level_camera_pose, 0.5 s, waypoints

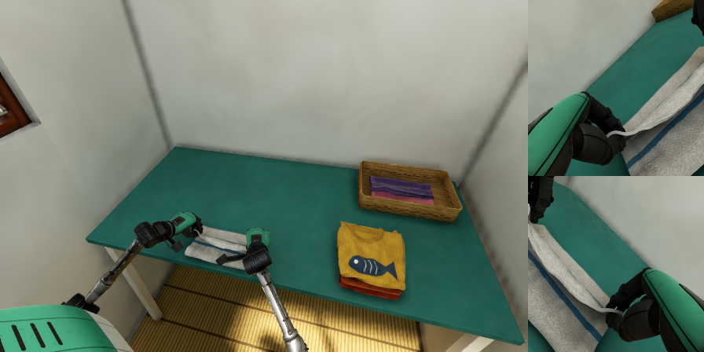R -64 779 574, -1 95 31, -5 -31 95, 0, tips 15 39 123, 22 53 126, 4 54 125, -13 48 122, -28 51 109. L -279 780 647, 18 94 28, -52 33 -79, 0, tips 15 -40 123, 21 -54 125, 4 -53 125, -12 -48 122, -28 -50 110. Base. Camera 1651, -2 62 78, 100 4 0
R484695393499595531495469595000t500500500i500500500m500500500r500500500l500500500 L430695412518594528448533421000t500500500i500500500m500500500r500500500l500500500 B500500500

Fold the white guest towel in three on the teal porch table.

R483701388499596527495473596000t502515494i499491497m500495498 L429700406516596524447529420000t501486495i500510497m500503499r500499500l500499500
